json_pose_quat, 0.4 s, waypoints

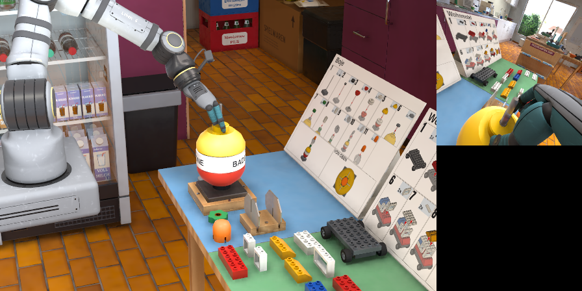R 481 -18 195, 41 -2 -91, -4 -100 1, 23, tips 12 13 104, 12 59 105, 6 38 53. Base. Camera -53 -1454 805, 32 86 -40, 94 -35 -1
{"arm": {"position": [0.481, -0.018, 0.195], "rotation": [0.007, 0.978, -0.019, 0.209], "gripper": 0.023, "thumb": [0.012, 0.013, 0.104], "index": [0.012, 0.059, 0.105], "middle": [0.006, 0.038, 0.053]}, "base": [0.000, 0.000, 0.000]}

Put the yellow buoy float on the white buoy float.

{"arm": {"gripper": 0.051, "thumb": [0.012, -0.009, 0.104], "index": [0.013, 0.085, 0.105], "middle": [0.006, 0.036, 0.060]}}
